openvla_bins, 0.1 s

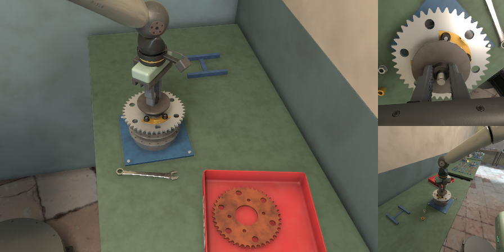R -91 -73 929, -5 69 73, -47 63 -62, 22. Camera 777, 4 -69 -73

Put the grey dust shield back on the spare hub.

128 130 130 128 128 128 1
